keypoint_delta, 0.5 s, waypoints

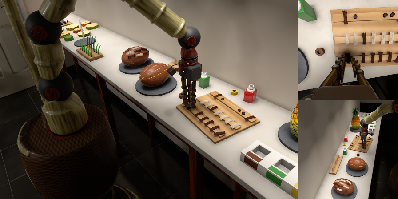R 110 606 869, 0 100 0, 44 0 -90, 22. Base. Camera 1510, -6 55 83, 99 11 0

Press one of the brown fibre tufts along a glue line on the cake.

R500517499 B500500500
